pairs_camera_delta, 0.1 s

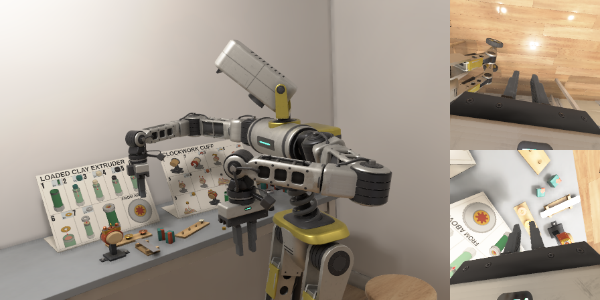R -311 163 1691, 7 98 20, 39 15 -91, 19. L 50 237 1089, 8 98 20, -87 17 -46, 25. Base. Camera 645, -8 -98 -20

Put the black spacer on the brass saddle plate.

R: position x=+0 y=+0 z=+1 | L: position x=-1 y=+0 z=+0 | base forward=-13 left=+1 turn_left=-6.6
